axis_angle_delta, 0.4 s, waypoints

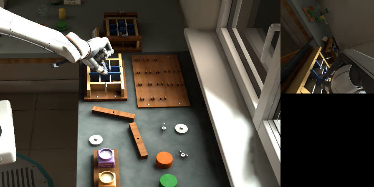R 573 107 75, 50 -1 -87, 23 97 12, 0, tips 22 56 176, 24 75 178, 9 64 89, -15 61 79, -31 60 72. Base. Camera 273 -1226 1131, 25 72 -65, 96 -28 5

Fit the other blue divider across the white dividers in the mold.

position: 0.0 0.0 -1.0; rotation: -0.22 -0.98 0.00 0.1; thumb: 0.4 1.4 -0.5; index: 0.2 -1.6 -0.6; middle: 0.0 0.0 0.0; ring: 0.0 0.0 0.0; little: 0.1 -0.1 0.1
base: 0.0 0.0 0.0
